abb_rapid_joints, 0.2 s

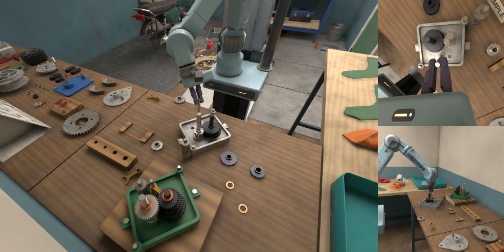R joints -24 30 -38 110 47 62 51, 570 53 155, 25 44 -87, 87 -50 0, 9. Torso joints 523. Base. Camera 1006 273 538, -60 -35 -72, -48 88 -3
MoveAbsJ [-24.2,30.4,-37.7,110.2,46.7,62.2,50.9], vmax, fine, tool0;
g_MoveTo 8.6;
Set_torso [523.3];
Set_base [0.0,0.0,0.0];

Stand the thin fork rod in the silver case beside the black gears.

MoveAbsJ [-23.6,31.0,-36.8,111.8,48.2,61.2,48.5], vmax, fine, tool0;
g_MoveTo 0.2;
Set_base [-0.1,0.0,0.0];
